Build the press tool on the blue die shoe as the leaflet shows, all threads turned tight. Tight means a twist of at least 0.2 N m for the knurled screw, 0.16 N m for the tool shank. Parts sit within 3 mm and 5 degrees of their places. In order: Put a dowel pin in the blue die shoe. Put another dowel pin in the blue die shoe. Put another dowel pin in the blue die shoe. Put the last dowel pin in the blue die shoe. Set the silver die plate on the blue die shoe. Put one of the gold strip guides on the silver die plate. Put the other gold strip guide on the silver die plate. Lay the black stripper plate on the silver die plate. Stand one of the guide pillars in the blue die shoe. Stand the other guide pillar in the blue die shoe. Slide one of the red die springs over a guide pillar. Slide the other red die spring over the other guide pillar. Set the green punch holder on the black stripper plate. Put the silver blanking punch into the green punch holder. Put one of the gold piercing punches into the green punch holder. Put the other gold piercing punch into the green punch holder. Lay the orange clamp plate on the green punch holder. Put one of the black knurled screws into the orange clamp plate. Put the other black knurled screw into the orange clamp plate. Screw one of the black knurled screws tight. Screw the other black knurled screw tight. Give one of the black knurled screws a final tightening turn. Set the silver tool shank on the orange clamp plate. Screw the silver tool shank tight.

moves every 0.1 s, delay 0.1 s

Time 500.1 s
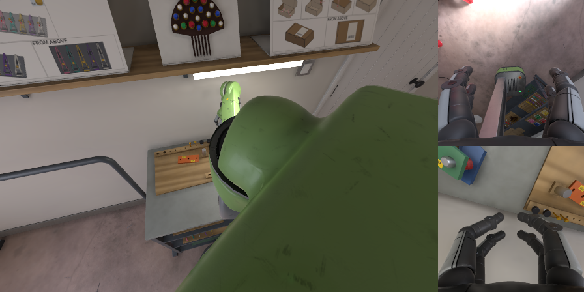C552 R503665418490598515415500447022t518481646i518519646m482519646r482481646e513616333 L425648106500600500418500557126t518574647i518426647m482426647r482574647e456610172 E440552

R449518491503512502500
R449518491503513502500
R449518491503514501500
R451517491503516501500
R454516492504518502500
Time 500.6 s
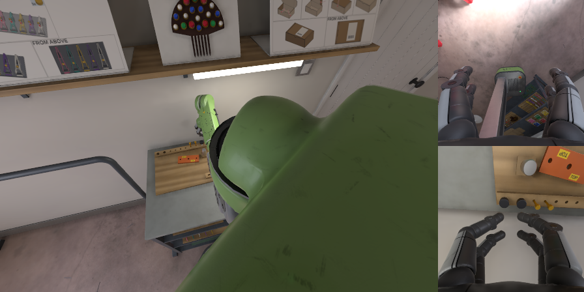C552 R478674414492597522406500466022t518481646i518519646m482519646r482481646e501623326 L425648106500600500418500557126t518574647i518426647m482426647r482574647e456610172 E440552

R462513493505519502500
R470510493505519501500
R480507495505519501500
R487505496505518500500
R491504497504518500500
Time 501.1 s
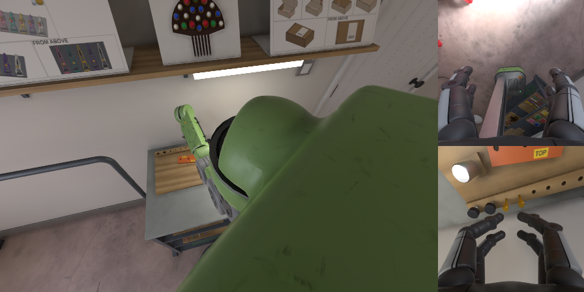C552 R459681411501595532400500504022t518481646i518519646m482519646r482481646e492626322 L425649106500600500418500557126t518574647i518426647m482426647r482574647e456610172 E440552

R493503497504518500500
R495504498504517499500
R495504499504514499500
R497505498502509499500
R499504498501505500500
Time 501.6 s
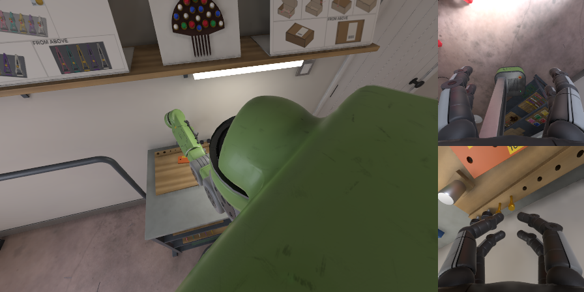C552 R455683410513592536405500532022t518481646i518519646m482519646r482481646e487626321 L425649106500600500418500557126t518574647i518426647m482426647r482574647e456610172 E440552

R500502499
R501502499500501500500
hold
hold
hold
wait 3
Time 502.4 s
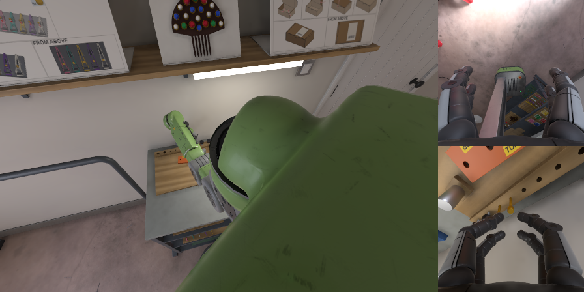C552 R455685410514592536407500536022t518481646i518519646m482519646r482481646e487625321 L425649106500600500418500557126t518574647i518426647m482426647r482574647e456610172 E440552

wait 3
R501500500
hold
R502499500
hold
R501499500
R500500500
R501504500
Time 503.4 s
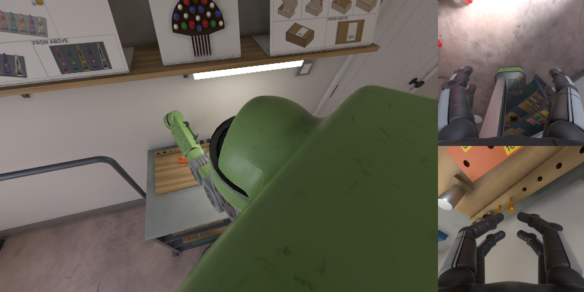C552 R455685410514592536407500536022t518481646i518519646m482519646r482481646e487625322 L425649106500600500418500557126t518574647i518426647m482426647r482574647e456610172 E440552

R501507499
R501509500
R501508500
R501505500
hold
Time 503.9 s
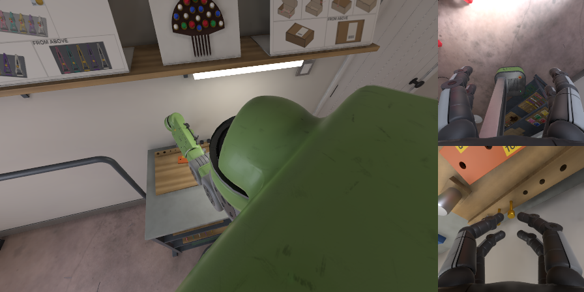C552 R455689410514592536407501536022t518481646i518519646m482519646r482481646e487626322 L425649106500600500418500557126t518574647i518426647m482426647r482574647e456610172 E440552

hold
Rt500502500i500498500m500498500r500502500
Rt500505500i500496500m500496500r500504500
Ri500496500
Rt500505500i500495500m500495500r500504500
Rt500504500i500495500m500495500r500504500
Rt500504500r500504500
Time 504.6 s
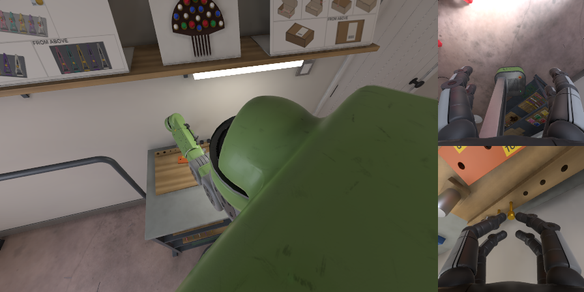C552 R455689410514592536407500536013t518486646i518515646m482515646r482485646e487626322 L425649106500600500418500557126t518574647i518426647m482426647r482574647e456610172 E440552

Rt500499500i500501500m500495500r500504500
Rt500499500i500501500m500495500r500504500
Rm500495500r500504500
Rm500495500r500504500
Rm500496500r500504500
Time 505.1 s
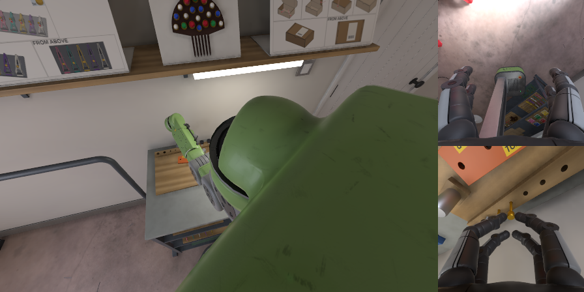C551 R455689410514592536407500536012t518486647i518514647m482508647r482490646e487626322 L425649106500600500418500557126t518574647i518426647m482426647r482574647e456610172 E440552

Rr500504500
Rt500504499i500494498m500495498r500505498
Rt500503500i500497500m500498500r500503500
Rr500503500
Rt500503498i500495498m500494497r500506497
